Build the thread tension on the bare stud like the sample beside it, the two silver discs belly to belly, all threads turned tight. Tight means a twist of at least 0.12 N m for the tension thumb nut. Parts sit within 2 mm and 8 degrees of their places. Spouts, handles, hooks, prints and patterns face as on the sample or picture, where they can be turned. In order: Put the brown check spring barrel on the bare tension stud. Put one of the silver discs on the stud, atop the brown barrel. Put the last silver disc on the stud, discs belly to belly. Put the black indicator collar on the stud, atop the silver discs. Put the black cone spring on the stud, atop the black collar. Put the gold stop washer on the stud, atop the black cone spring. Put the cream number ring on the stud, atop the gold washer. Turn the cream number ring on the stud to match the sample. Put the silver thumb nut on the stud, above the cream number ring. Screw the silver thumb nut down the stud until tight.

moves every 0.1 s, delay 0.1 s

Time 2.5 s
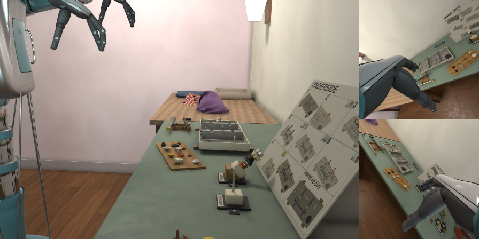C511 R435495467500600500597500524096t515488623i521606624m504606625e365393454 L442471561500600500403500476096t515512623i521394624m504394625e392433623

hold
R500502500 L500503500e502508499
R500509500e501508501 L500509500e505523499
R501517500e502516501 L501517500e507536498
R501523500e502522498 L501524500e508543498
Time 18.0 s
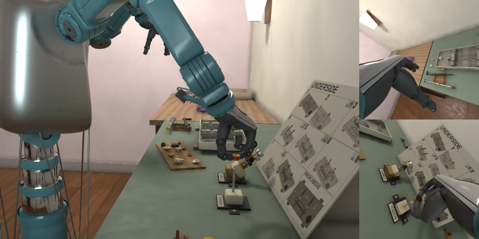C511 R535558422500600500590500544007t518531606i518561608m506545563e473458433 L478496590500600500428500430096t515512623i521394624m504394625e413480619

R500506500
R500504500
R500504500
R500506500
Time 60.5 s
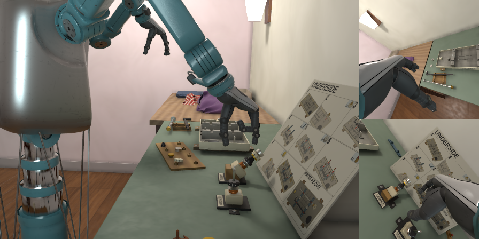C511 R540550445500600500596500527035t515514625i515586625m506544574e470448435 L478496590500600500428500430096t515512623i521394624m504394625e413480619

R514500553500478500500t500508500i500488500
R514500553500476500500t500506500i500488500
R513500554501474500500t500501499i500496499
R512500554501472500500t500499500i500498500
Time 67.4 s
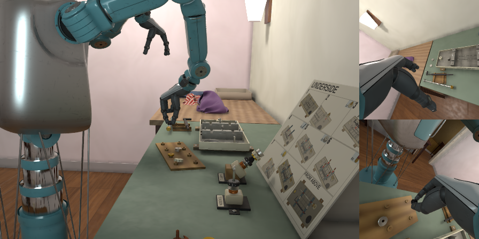C511 R496555533500600500420500560002t515534625i516558626m506544568e501449483 L478496590500600500428500430096t515512623i521394624m504394625e413480619

R554493492500517500500
R555498492499518500500t501505498m500500499
R555500491499520500500
R555501489500521499500
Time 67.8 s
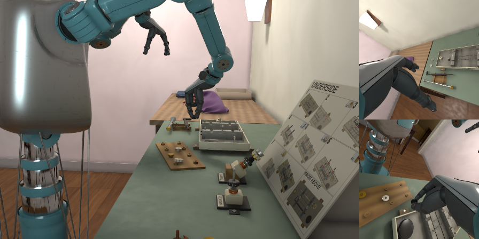C511 R519550529499600500438499578002t515534625i516558626m506544568e501451479 L478496590500600500428500430096t515512623i521394624m504394625e413480619

R552501482500522499500
R548500474500522500500
R541500465500523500500
R534500457500523499500
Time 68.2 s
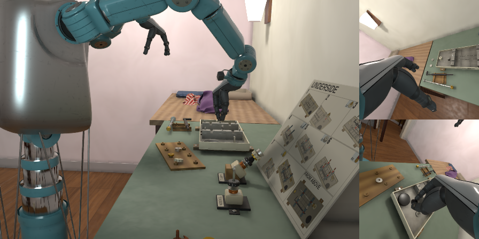C511 R540550521499600500465499594003t515534624i516558626m506544567e503458476 L478496590500600500428500430096t515512623i521394624m504394625e413480619

R524500451500523499500
R515500447500524499500
R507500446499524499500
R500500445499523500500
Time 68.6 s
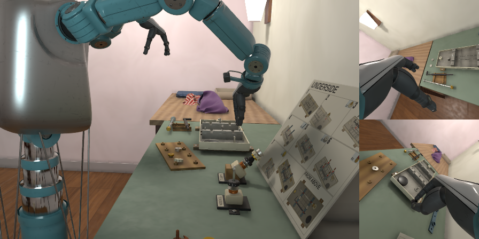C511 R551550500500600501500499600003t515534624i516558626m506544567e499460464 L478496590500600500428500430096t515512623i521394624m504394625e413480619

R495501445500522500500
R491501445500522500500
R489501445499521500500
R487500445499520500500
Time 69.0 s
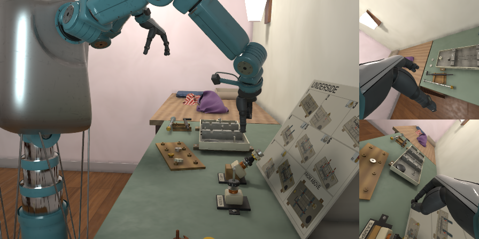C511 R549550477500600501532499595003t515534624i516558626m506544567e490456450 L478496590500600500428500430096t515512623i521394624m504394625e413480619

R486500445499519500500
R486500444499519501500
R486500444499517501500
R486500445500515500500
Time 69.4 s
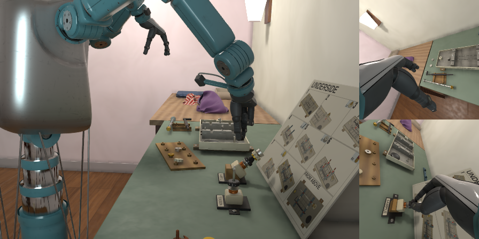C511 R543550454500600501558499581003t516534624i516558626m506544567e483452443 L478496590500600500428500430096t515512623i521394624m504394625e413480619

R487502448500513500500
R488503452499511500500
R490504461499508501500
R493505471499505501500
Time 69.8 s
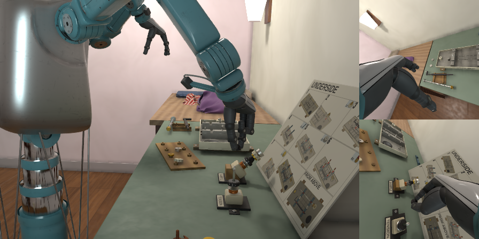C511 R537551432501600501573499568003t516534624i516558626m506544567e479453439 L478496590500600500428500430096t515512623i521394624m504394625e413480619

R496506482
R497506491500501500500
R499504496
R500502498
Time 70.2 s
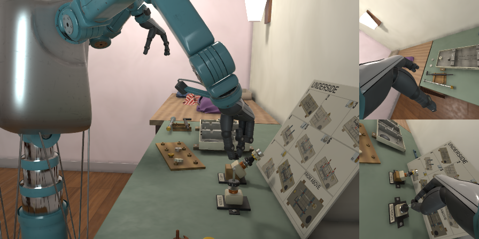C511 R534553424500600500576500565003t516534624i516558626m506544567e479456437 L478496590500600500428500430096t515512623i521394624m504394625e413480619

hold
hold
hold
R500503500
R500507499
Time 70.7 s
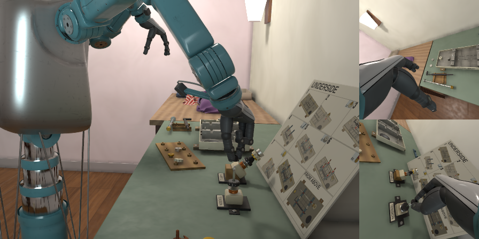C511 R534553423500600500576500564003t516534624i516558626m506544567e479457437 L478496590500600500428500430096t515512623i521394624m504394625e413480619

R500507499
R500505500
R500504500
R500504500
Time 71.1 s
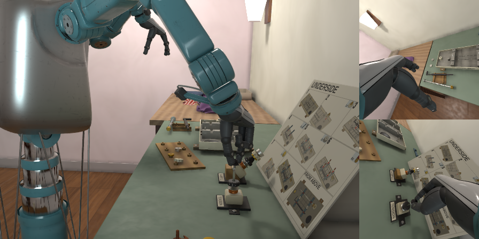C511 R534556423500600500576500564003t516534624i516558626m506544567e479459437 L478496590500600500428500430096t515512623i521394624m504394625e413480619

R500506500
R500510500
R500513500
R500515500
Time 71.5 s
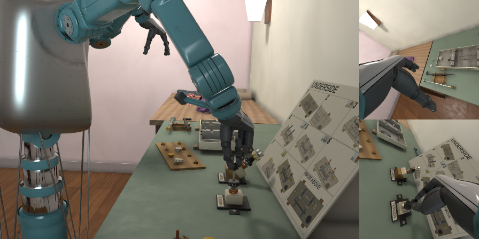C511 R534559423500600500576500564002t516534624i516558626m506544567e480461437 L478496590500600500428500430096t515512623i521394624m504394625e413480619

R500514500
R500511500
R500506500
R499503500t501504499i500496498
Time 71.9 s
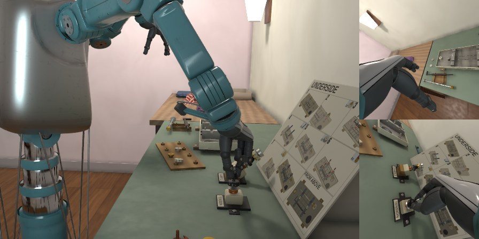C511 R534564423500600501576500565002t516534624i516558626m506544567e481466437 L478496590500600500428500430096t515512623i521394624m504394625e413480619

R499502500t500501500i500499500
Rt500499500i500501500
Rt500499500i500501500
Rt500498500i500502500
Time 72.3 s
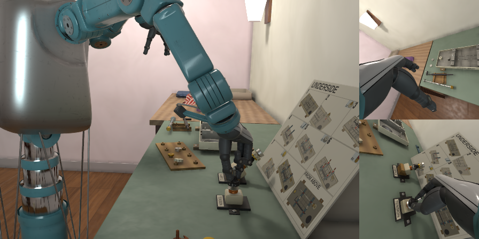C511 R534565423500600500576500564004t516533624i516559626m506544567e481466437 L478496590500600500428500430096t515512623i521394624m504394625e413480619

Rt500497500i500502500
Rt500494500i500507500m500500501
Rt500491500i500510499m500499503
Rt499494500i499508499m500500505
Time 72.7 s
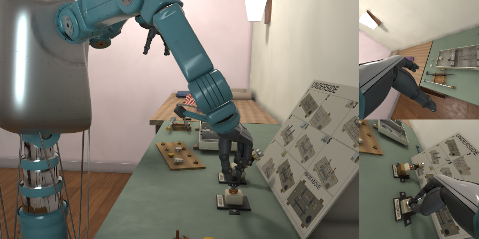C511 R534565423500600500576500564009t516529624i516562626m506544567e481466437 L478496590500600500428500430096t515512623i521394624m504394625e413480619

Rm500500505
Rm500500502
Rm500500502
hold
hold
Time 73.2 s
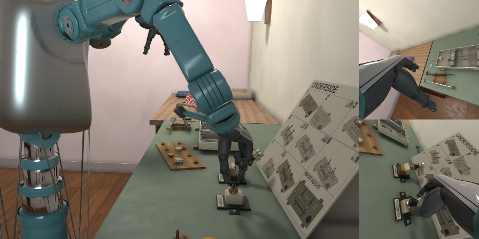C511 R534565423500600500576500564019t515523624i515571625m507543573e481466437 L478496590500600500428500430096t515512623i521394624m504394625e413480619

R500494500i500499500
R500487500
R500479499
R500476500
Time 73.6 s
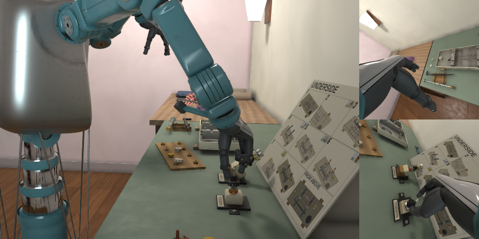C511 R534562423500600500576500564019t515523624i515570625m507543574e480464437 L478496590500600500428500430096t515512623i521394624m504394625e413480619

R500478500
R500484500
R501491500
hold
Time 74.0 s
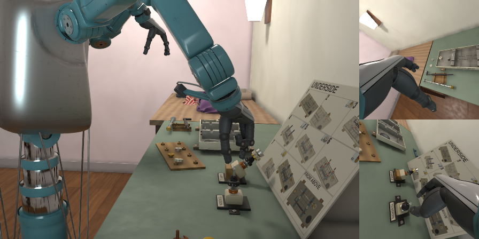C511 R534553423500600500576500564018t515523624i515570625m507543574e479457437 L478496590500600500428500430096t515512623i521394624m504394625e413480619

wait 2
Rt500499500i500502500
Rt500492502i499510502
Rt500479502i499523502
Rt500471499i500529499
Rt501474497i501524496
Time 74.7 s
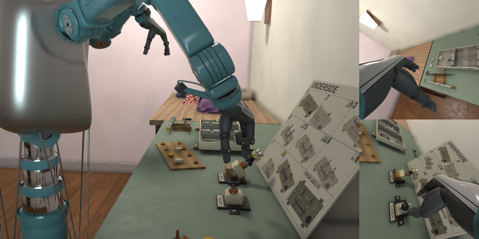C511 R534553423500600500576500564034t514514626i514582628m507543574e479457437 L478496590500600500428500430096t515512623i521394624m504394625e413480619

hold
hold
hold
hold
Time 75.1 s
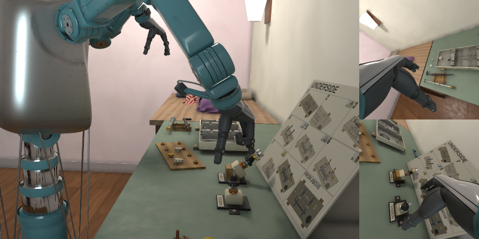C511 R534553423500600500576500564071t515489623i515606624m507543574e479457437 L478496590500600500428500430096t515512623i521394624m504394625e413480619

R496500508t500509501i500495502
R491500517t500515501i500489502
R485499529t500514499i500489502
R481499539t500511494i500489498
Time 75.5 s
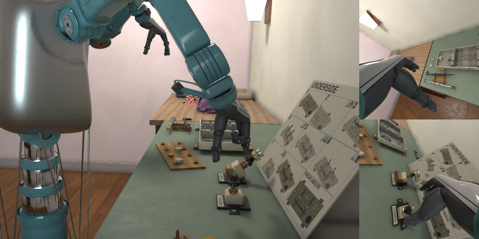C511 R532553428500600500577500564056t516500624i515597626m507543574e478454438 L478496590500600500428500430096t515512623i521394624m504394625e413480619

R477499546t500511487i500490492
R476500548t500511484i500489487
R475500549t501509488i501489484
R475500549t501511494i501490490
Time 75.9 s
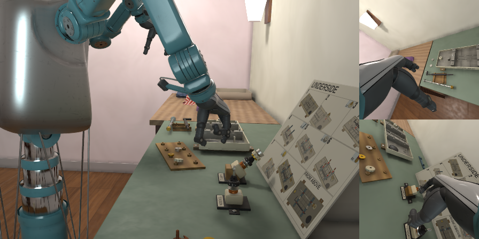C511 R523553447500600500577500564033t516515610i515582615m507543574e471445437 L478496590500600500428500430096t515512623i521394624m504394625e413480619

R475500549i502490495
R475500549t500504499i500501500
R475500547500499500500t500503499i500501499m500500497
R476501546t500499500i500497500m500500501e473538474
